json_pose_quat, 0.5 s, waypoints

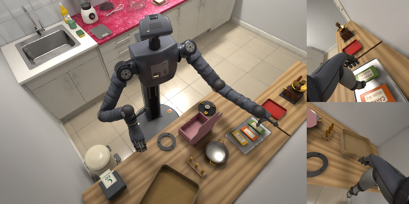R 455 -286 185, 0 0 -100, 100 0 0, 96, tips 15 -12 123, 21 106 124, 4 106 125, -13 107 122, -28 104 102. L 638 501 92, 10 2 -99, 19 -98 0, 59, tips 15 -10 125, 21 -84 126, 4 -84 125, -12 -84 122, -28 -87 109. Base. Camera 903 -345 1220, -53 19 -82, 40 91 -5
{"right": {"position": [0.455, -0.286, 0.185], "rotation": [0.000, -0.707, -0.707, 0.000], "gripper": 0.096, "thumb": [0.015, -0.012, 0.123], "index": [0.021, 0.106, 0.124], "middle": [0.004, 0.106, 0.125], "ring": [-0.013, 0.107, 0.122], "little": [-0.028, 0.104, 0.102]}, "left": {"position": [0.638, 0.501, 0.092], "rotation": [0.005, -0.994, -0.097, -0.051], "gripper": 0.059, "thumb": [0.015, -0.010, 0.125], "index": [0.021, -0.084, 0.126], "middle": [0.004, -0.084, 0.125], "ring": [-0.012, -0.084, 0.122], "little": [-0.028, -0.087, 0.109]}, "base": [0.000, 0.000, 0.000]}

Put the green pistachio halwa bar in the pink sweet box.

{"left": {"position": [0.640, 0.505, 0.020], "rotation": [0.005, -0.993, -0.101, -0.057], "gripper": 0.062, "thumb": [0.015, -0.008, 0.125], "index": [0.021, -0.085, 0.126], "middle": [0.004, -0.085, 0.125], "ring": [-0.012, -0.085, 0.122], "little": [-0.027, -0.088, 0.109]}}
